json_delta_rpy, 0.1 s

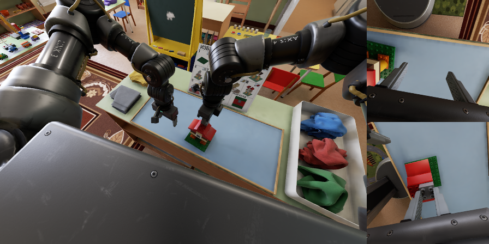R 428 18 190, 0 0 -100, 97 -25 0, 25. L 401 203 124, 0 0 -100, 24 97 0, 83. Base. Camera 128 21 661, 47 16 -87, 33 -95 0

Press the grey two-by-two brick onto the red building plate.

{"right": {"position": {"x": 0.3, "y": 0.2, "z": -0.7}, "rotation": {"roll": 0.0, "pitch": 0.0, "yaw": 0.2}, "grip": 0.14}}
